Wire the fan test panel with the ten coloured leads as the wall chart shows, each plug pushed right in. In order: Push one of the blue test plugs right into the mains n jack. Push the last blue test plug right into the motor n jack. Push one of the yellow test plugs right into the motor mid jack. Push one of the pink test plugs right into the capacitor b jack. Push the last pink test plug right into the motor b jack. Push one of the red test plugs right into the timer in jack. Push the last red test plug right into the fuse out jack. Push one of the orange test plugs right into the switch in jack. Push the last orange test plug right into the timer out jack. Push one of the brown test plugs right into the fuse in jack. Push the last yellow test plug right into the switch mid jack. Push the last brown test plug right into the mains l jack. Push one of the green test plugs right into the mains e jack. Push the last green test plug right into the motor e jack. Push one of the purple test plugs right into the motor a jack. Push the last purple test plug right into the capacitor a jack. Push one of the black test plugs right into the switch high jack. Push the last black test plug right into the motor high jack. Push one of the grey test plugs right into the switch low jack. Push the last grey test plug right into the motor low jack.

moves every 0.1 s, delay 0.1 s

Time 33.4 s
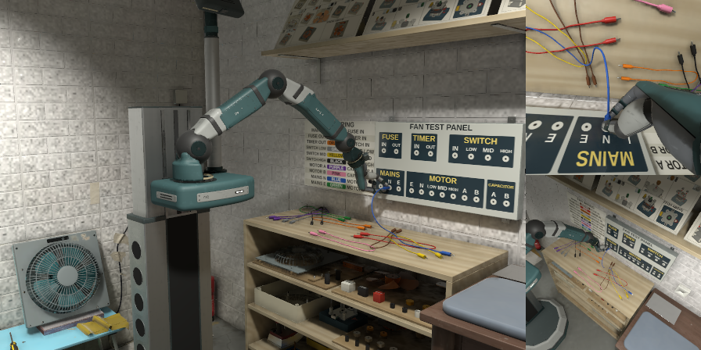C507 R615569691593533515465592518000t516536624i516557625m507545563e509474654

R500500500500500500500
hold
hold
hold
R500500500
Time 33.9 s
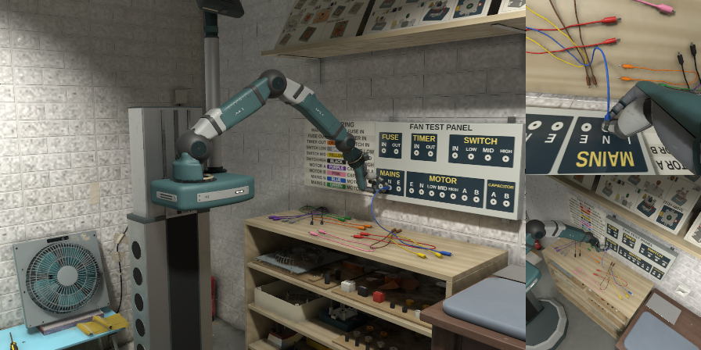C507 R614569691593533515465592518000t516536624i516557625m507545563e509474654

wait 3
Rt500514495
Rt500507498i501493498
Rt500499500i500501500
Rt500498500i500502500
Rt500496500i499504500
hold
hold
Ri500502500m500499504
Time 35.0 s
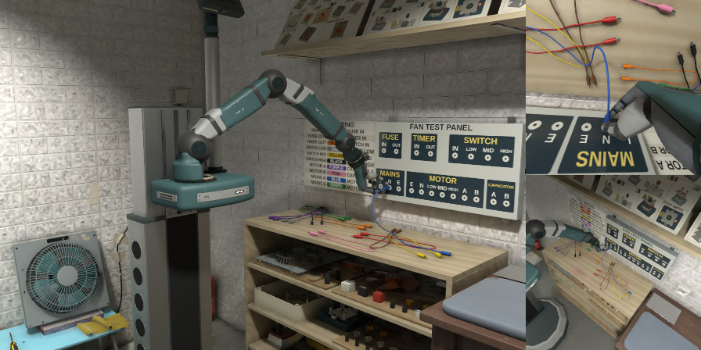C507 R615569692593532515465592518006t516532624i515561626m507545563e509474654

hold
R500501500502501498500m500499508
R501501501504502495500
R501502500506503493500
R500503499506504493500m499500502
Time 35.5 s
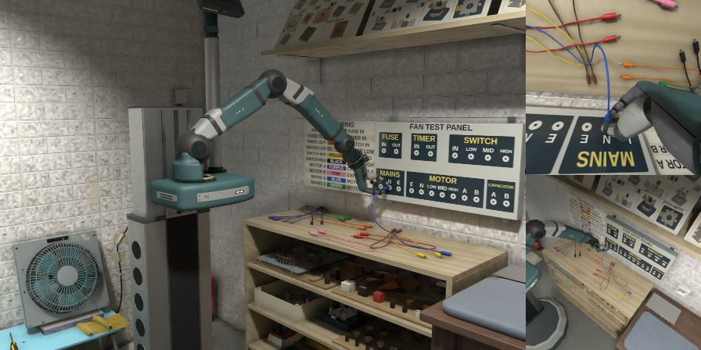C507 R615569692595529514469593521007t516531624i515563626m507543570e509474654

R500502499505503495500m499500502
Rm500500502
Rm500500502
R499500500t499501500i500498500
Rt499504500i500494500
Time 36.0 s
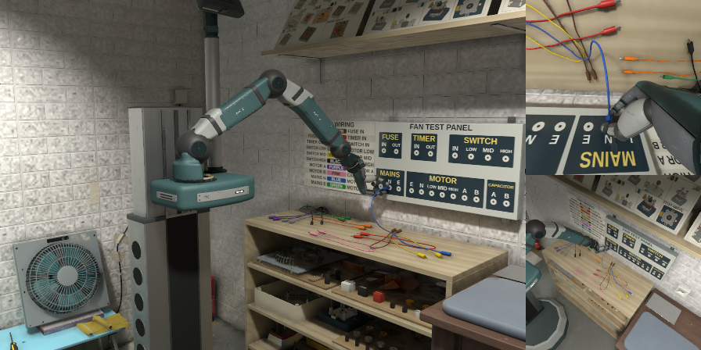C507 R615570691597521512476593529007t516531624i515563626m506543573e509474654

hold
Rt500504500i501494500
Rt501500500i500497499
Rt501512496i502486495m500500499
Rt502523491i504476489m500500497
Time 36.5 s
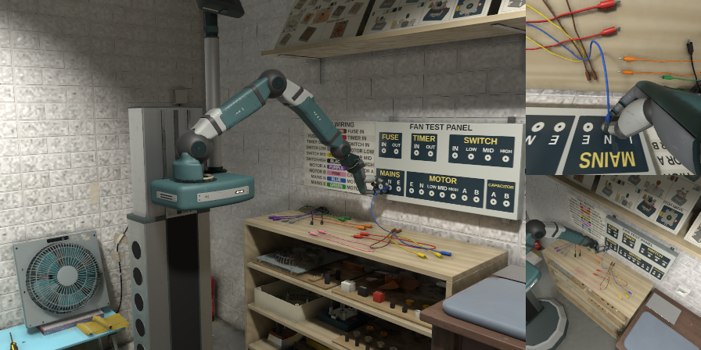C507 R615570691597521512476593529002t515533625i516558626m506543574e509474654

Rt503530486i506471485
Rm500500497
R501500500t504529487i504471484m500500497
R502499501m500500497
R503498503t505528487m500500497
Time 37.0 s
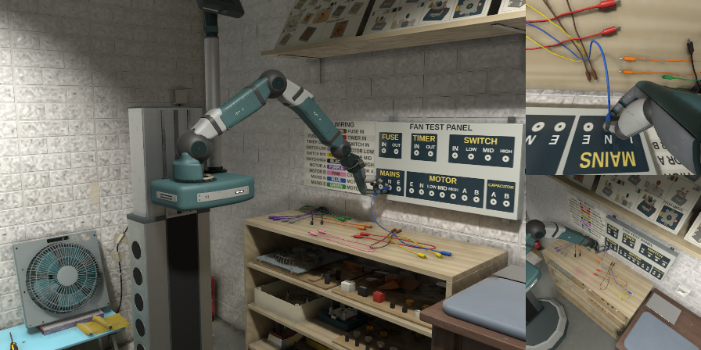C507 R615570691597521512476593529000t514536624i517556625m506543569e509474654

R505498505
R506499506500499500500i505471485m500500497
R508498507
R509498507m500500497
R508498507
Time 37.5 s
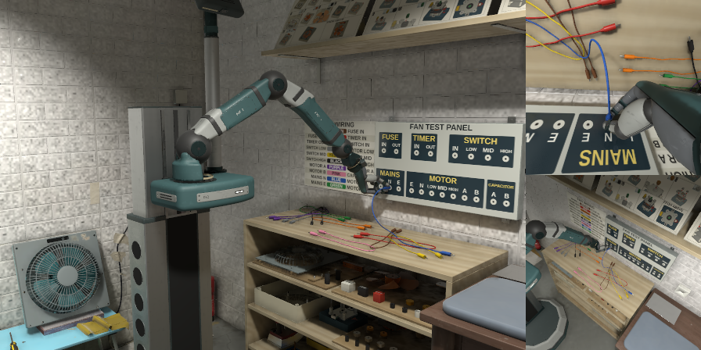C507 R617570693597522512475593528000t515537623i516556625m506543565e510475655

hold
Rm500501499
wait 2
R503498502t502520492i504478490
R500499499t500506498i501493498
R499499499500500499500t500499500i500501500
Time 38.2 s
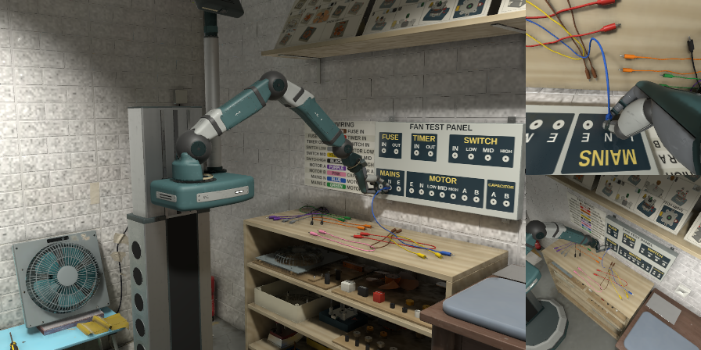C507 R617570693597522512475593528000t515537623i516557626m506544563e510475655

R498499500
R491497501500499500500t501498500i500502500
R482494500t501496500i500503500
R471494493501500500500t500492500i499508499m500498504
R465495484502502500500t500494500i499507499m500499507
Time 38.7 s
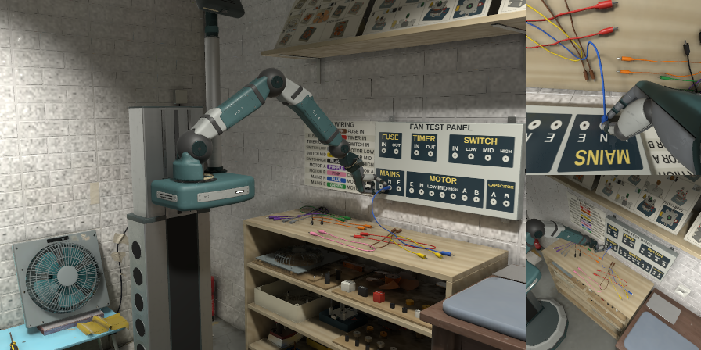C507 R613568693597521514476593528004t516533624i516560626m506544563e507472654

R464498474505506501500i499504500m500501505
R468502466508511501500m500500503
R476504463510514501500t500500501m500500502
R485505464510514501500m500500502
R494505468510514501500m500501503
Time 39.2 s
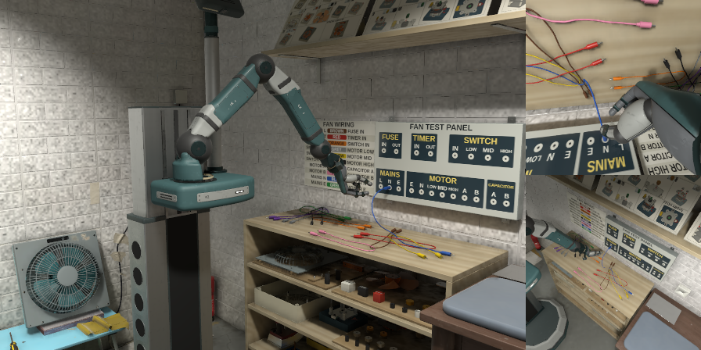C507 R595568678598521502480589542012t515527624i515567626m506543570e499461648

R502505471510515501500m500500502
R509505474511515501500m500500502
R514505476511514500500m500500502
R517504478511514500500
R519504478511514500500
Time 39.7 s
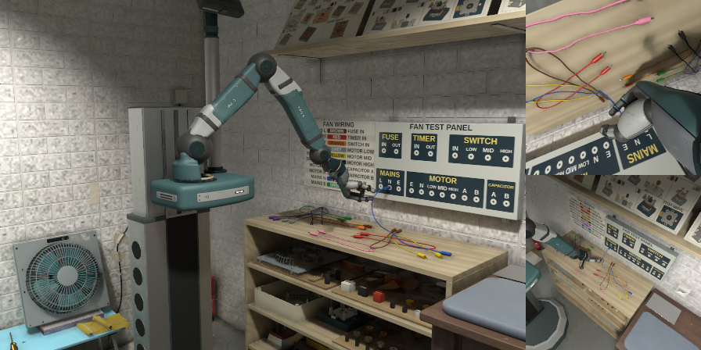C507 R597571662595524480493578562012t515528625i515566626m507543573e501462643

R520505478511514500500
R521505478512514499500
R520505477512514499500
R520504478512514499500
R520504478512514499500
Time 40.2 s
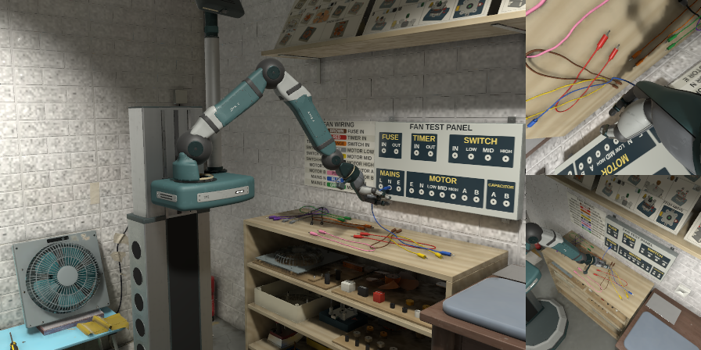C507 R607574650587530461512563577012t515528625i515566626m507544574e508467639

R520504478512513499500
R520504477512513498500
R520505477513513498500
R521504477513513498500
R521504477513513498500
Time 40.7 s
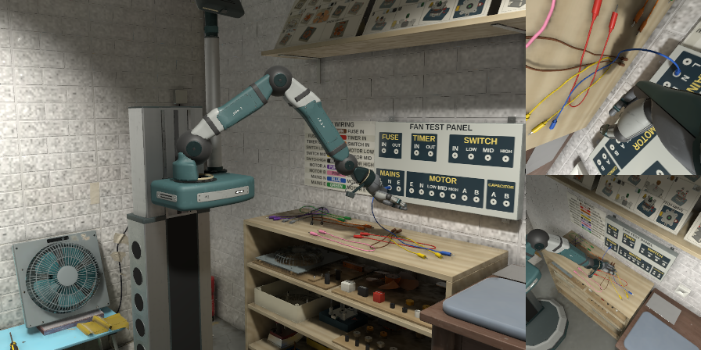C507 R618577637576539448534543583012t515528625i515566626m507544574e514473635

R520505476513513497500
R520505476513512497500
R521504477513512497500
R521504476513512497500
R520504476513511497500
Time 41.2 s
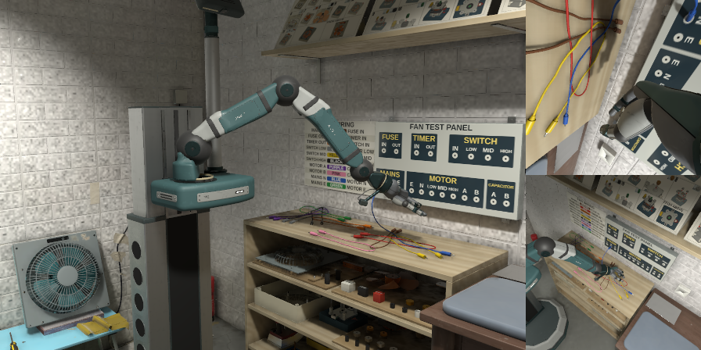C507 R629580624565549442556520580012t515528625i515566626m507544574e519481629

R519504477512511497500
R516503482510509497500
R512503486508507497500
R507501492
R502500497501501499500
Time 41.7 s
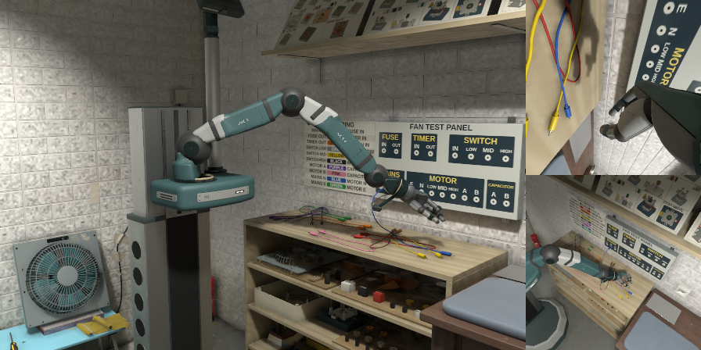C507 R638582613557559442571501571012t515528625i515566626m507544574e524489624

hold
hold
B501500500
B507500498
B516500495
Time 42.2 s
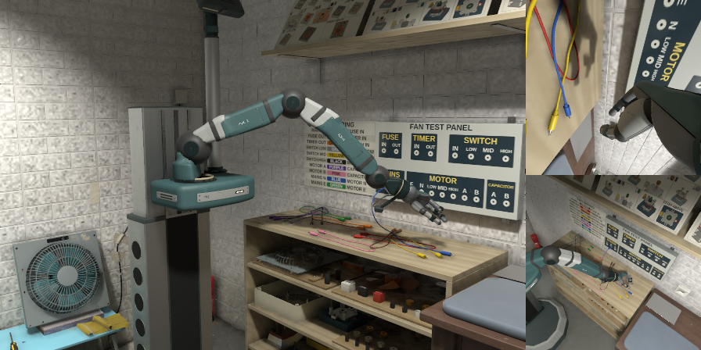C507 R639582612557559442571500570012t515528625i515566626m507544574e524490624

B519500495
R501501499 B512500498
hold
hold
hold
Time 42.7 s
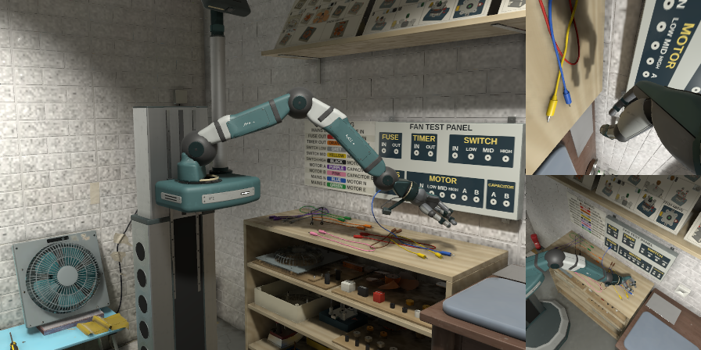C507 R643582605556559442572500569012t515528625i515566626m507544574e528490618

R501501498
hold
hold
hold
hold
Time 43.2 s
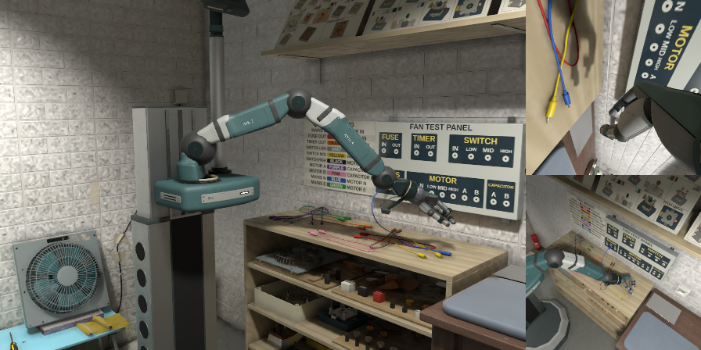C507 R643582606556559442572500569012t515528625i515566626m507544574e528490618

R498510505500499500500
R496521510
R496531511500498500500
R497534510
R498531506
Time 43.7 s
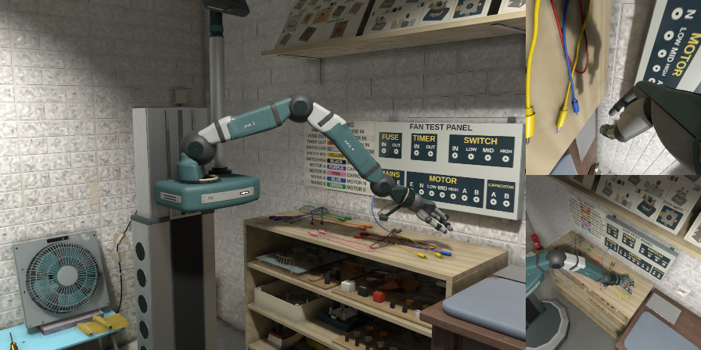C507 R642590609557559442571500570012t515528625i515566626m507544574e530495619

R499522502
R499512501
hold
hold
hold
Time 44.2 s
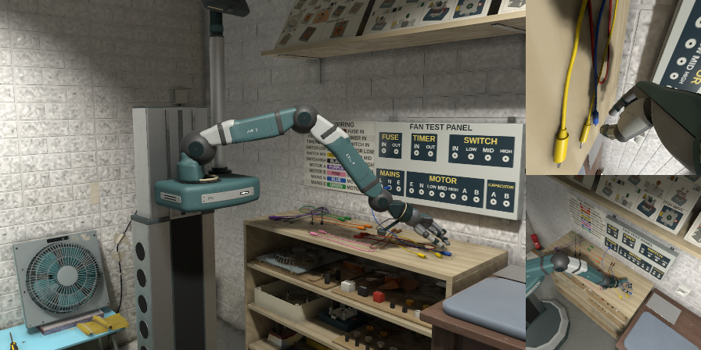C507 R641600610558559443570500571012t515528625i515566626m507544574e532502620

R500507499t500505500i501494500
R500514499
R500511500t500505500i501493500
R500504500t500505500i500494500
Rt500505500i500494500
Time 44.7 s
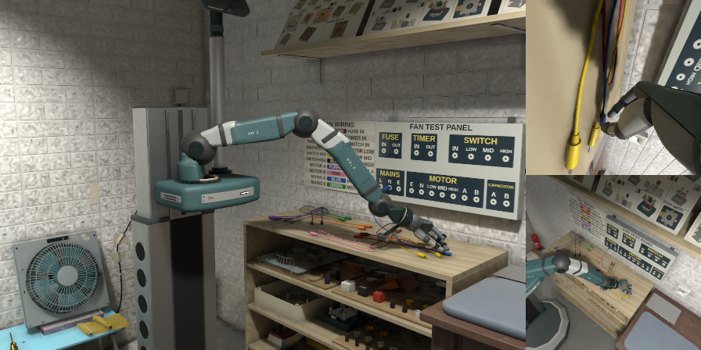C507 R641604610557559443570500571004t515533625i516560626m507544574e533505620

Rt500505500i501493500
Rt500505500i501493500
Rt499500500i500501500
R500501500i499504500
R500502500t500496500i499506500
